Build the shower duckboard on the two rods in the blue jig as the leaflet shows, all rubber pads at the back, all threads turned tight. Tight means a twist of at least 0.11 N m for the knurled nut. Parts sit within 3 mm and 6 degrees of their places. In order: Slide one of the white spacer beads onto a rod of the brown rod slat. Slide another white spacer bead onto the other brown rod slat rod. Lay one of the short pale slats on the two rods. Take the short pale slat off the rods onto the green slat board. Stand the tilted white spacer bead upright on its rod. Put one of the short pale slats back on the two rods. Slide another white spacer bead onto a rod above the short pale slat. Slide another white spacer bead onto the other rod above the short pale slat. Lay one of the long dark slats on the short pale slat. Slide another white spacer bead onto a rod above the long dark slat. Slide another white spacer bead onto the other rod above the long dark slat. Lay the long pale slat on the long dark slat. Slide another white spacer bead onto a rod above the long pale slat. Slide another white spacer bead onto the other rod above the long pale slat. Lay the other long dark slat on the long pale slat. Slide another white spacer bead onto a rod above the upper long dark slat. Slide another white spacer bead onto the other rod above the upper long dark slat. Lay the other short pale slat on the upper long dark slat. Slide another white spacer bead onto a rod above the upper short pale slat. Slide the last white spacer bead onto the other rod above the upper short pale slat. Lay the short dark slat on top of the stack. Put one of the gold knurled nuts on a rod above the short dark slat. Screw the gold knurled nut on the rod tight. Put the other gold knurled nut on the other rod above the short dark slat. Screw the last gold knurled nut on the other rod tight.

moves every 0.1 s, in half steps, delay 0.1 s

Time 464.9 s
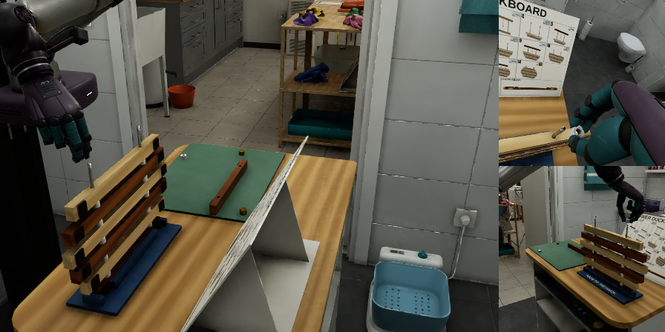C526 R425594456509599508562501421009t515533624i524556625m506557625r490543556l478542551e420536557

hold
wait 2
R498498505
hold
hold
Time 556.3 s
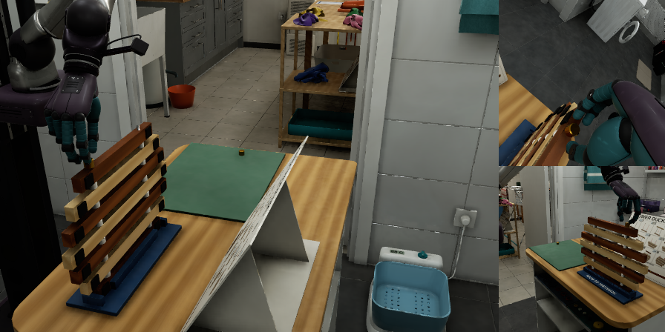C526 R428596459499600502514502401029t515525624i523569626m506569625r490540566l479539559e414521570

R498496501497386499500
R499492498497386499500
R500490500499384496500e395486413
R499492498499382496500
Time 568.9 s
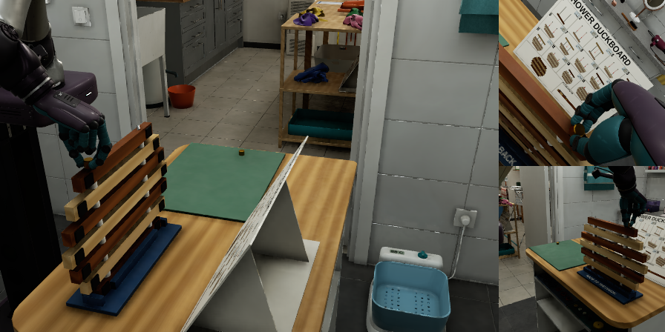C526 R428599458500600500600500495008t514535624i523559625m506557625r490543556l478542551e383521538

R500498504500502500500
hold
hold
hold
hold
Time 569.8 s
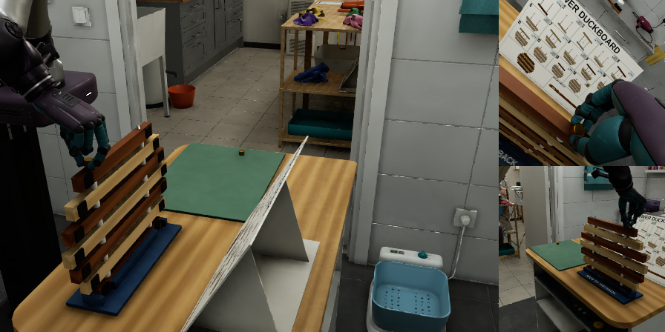C526 R428599458500600500596500471008t514535624i523559625m506557625r490543556l478542551e384517543

R500498506500540500500t506522492i498488496
hold
hold
hold
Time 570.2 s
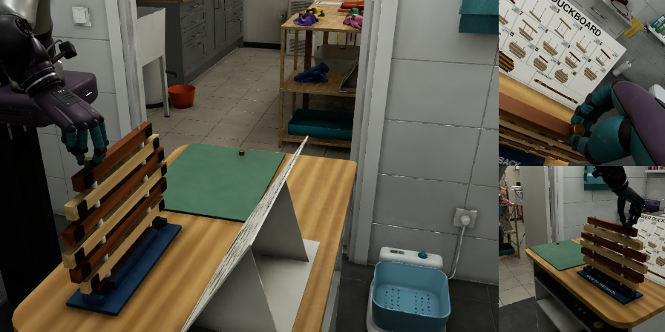C526 R428599458500600500591500459008t514535624i524559625m505557625r490543556l478542551e385515547

hold
R501498508500516500500
R503498507500534500500e522488530
R503498507500550500500
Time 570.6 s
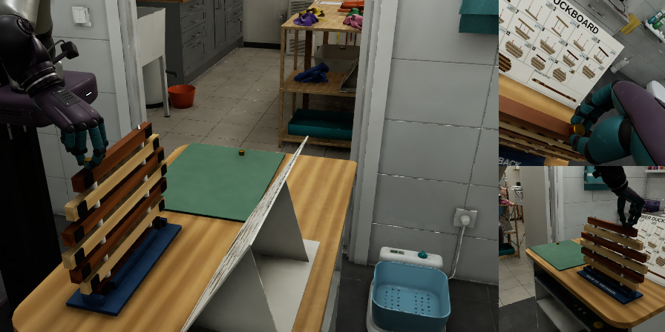C526 R428599458500600500587500451008t514535624i524559625m505557625r490543556l478542551e386514549

R503498507500554500500
R500498506500540500500
R500498506t508522491i498488495
hold
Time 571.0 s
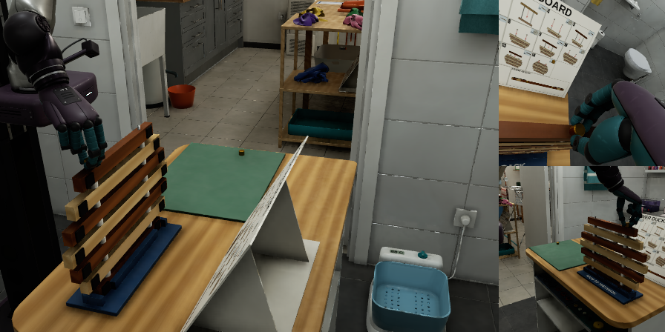C526 R429598458500600500572500431008t513535624i524559625m506559625r490543556l478542551e390512555

hold
hold
R500498506500514500500
R500498506500528500500
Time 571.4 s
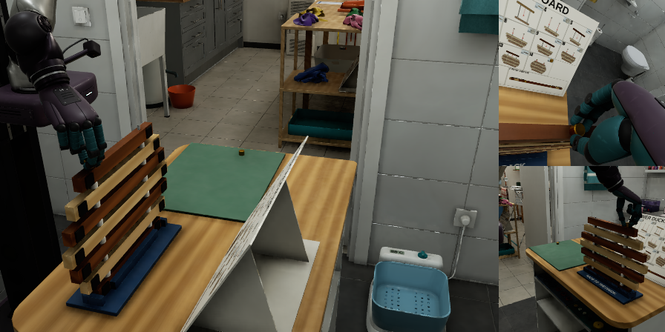C526 R428599458500600500568500427008t514536624i524559625m506558625r490543556l478542551e391512555

R503498507500538500500
R502498506500540500500
R500498506500528500500
hold
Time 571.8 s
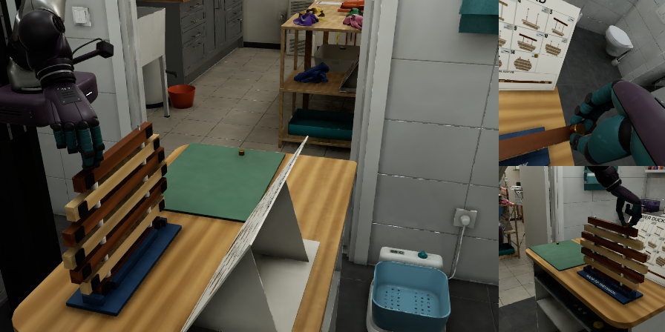C526 R429599459500600500553500415007t514536623i524558625m505559625r490543556l478542551e396512560

Rt508520492i497488495m500488494
hold
hold
hold
R501498504501516502500
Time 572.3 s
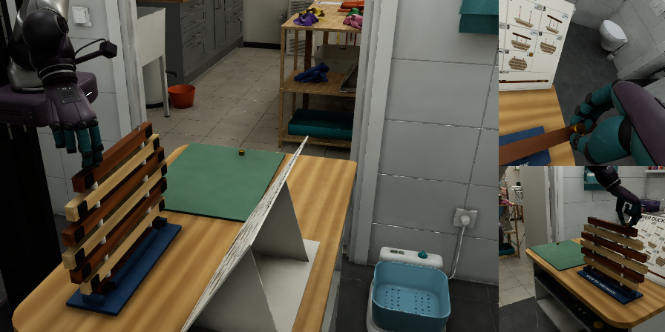C526 R428599459500600500551500414007t515536624i524558625m506559625r490543556l478542551e397512561

R502498506501530502500
R502498506500540500500
R500496506500538500500
R500496504500528500500
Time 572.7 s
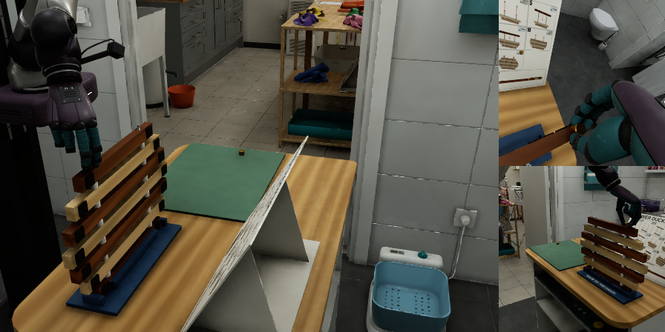C526 R429599459500600500533500406007t515536624i524558624m506559625r490543556l478542551e404515565

hold
hold
hold
hold
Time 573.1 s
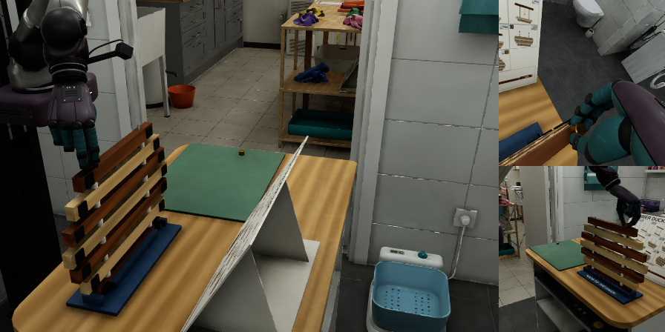C526 R429599459500600500527500404007t515536624i524558624m506560625r490543556l478542551e406516566

hold
hold
R499498503500514500500
R499498503500526500500
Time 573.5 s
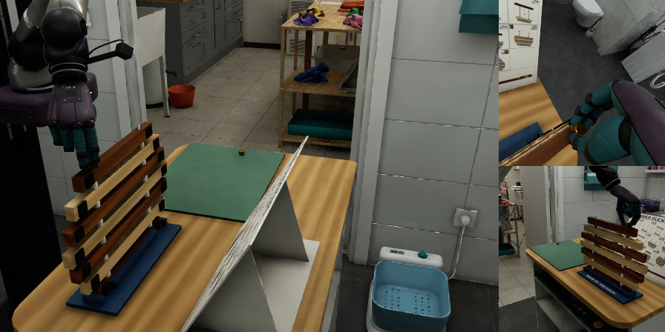C526 R429599459500600500525500403007t515536624i524558624m506560625r490543556l478542551e407516567

R500496504500536500500
R500496504500536500500t509520493m500486494e555540527
R499496503500526500500
hold
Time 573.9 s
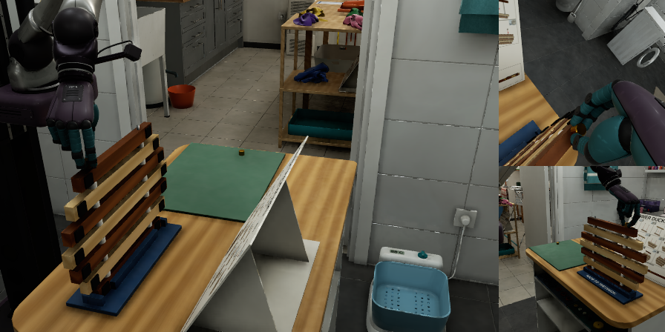C526 R429599459500600500506500400008t514536624i524557624m507560626r490543556l478542551e415522571

Rt510520492m498485492
hold
hold
hold
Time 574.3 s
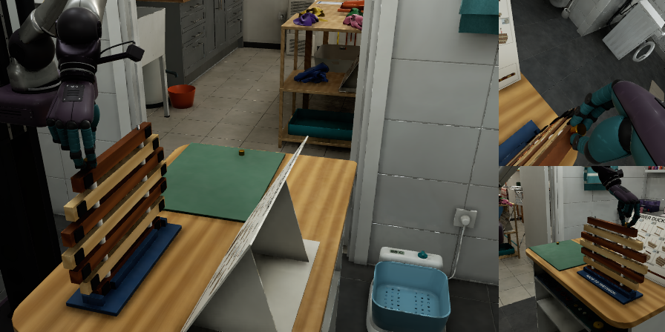C526 R429599459500600500504500400007t514536624i524557624m505560625r490543556l478542551e416523571

R497498503500514500500
R497498503500526500500
R499496503498524501500
hold
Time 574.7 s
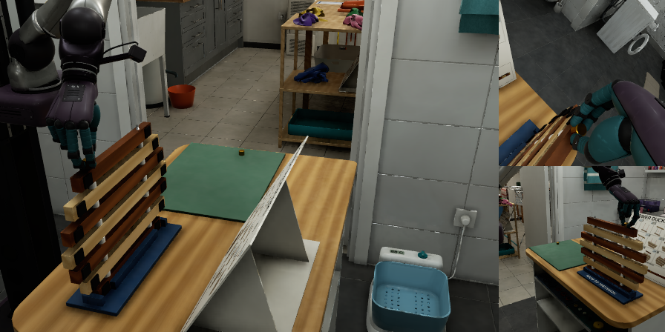C526 R429599459500600500493500400003t522539623i523554623m505560625r490543556l478542551e420526572

Rt504518493i498493498m500484493
Rt494513494i499497499m500490496
Rt492509496i500496498
R500500506i500494498m500492497
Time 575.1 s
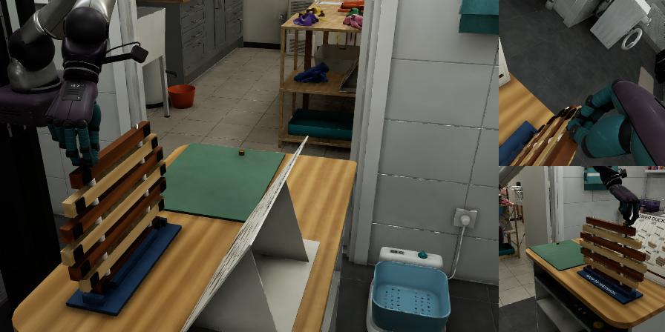C526 R428598458500600500492500400000t526549619i523556624m505555624r490543556l478542551e420527573

hold
R499498503
Rt492508497i499490497
hold
Rt492509496i498490496m500492496
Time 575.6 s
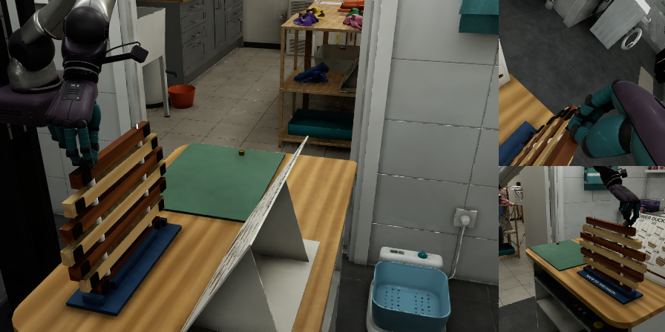C526 R428598458500600500492500400000t526548620i523556625m506554624r490543556l478542551e420527572

Rt495509496m500491496
Rt494505498i498493497m500494497r500499501l500499501
Rt493494502i500499499m500501499r500498504l501498504
Rt491484504i501506501m500507501r500499506l501498507
Rt491482504i501507501m501508501r500498508l501499504
Rt491485503i501505501m501505500
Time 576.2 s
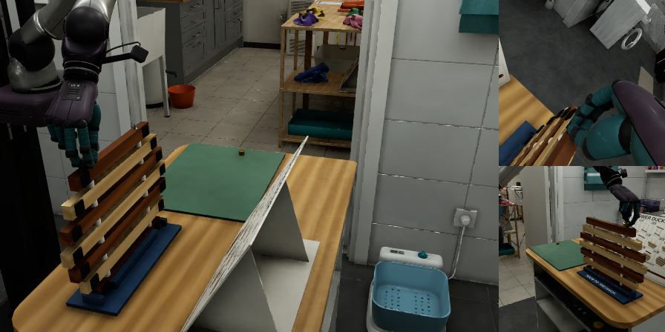C526 R429598458500600500492500400009t520537623i523561626m506562626r490541562l479540556e420527573

Rt494490501i500504500m500504500l500500502
Rt497490501i500508500m500510500r500500502
Rt499493501m500508500
Rt500496500i500505500m500504500l500500501
